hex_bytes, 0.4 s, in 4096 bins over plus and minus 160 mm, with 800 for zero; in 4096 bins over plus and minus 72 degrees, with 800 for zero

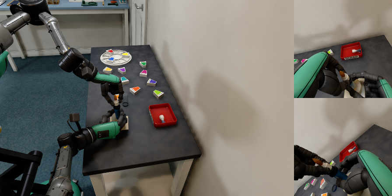R -98 530 529, 17 14 98, 98 5 -17, 16, tips 15 30 124, 25 60 126, 5 62 126, -10 43 55, -22 42 51. L -100 479 538, 20 96 -20, -84 6 -54, 5, tips 15 -31 124, 16 -59 125, 7 -44 67, -10 -40 59, -21 -40 53. Camera 1409, 3 65 76, 100 -4 0

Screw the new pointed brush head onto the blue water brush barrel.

8008007FF800800800FD080080080080080080080080080080080080080080080080880780E6F3815BA6FFF8008008008008008008017FF7E27FA7F67F27FD7F87F1
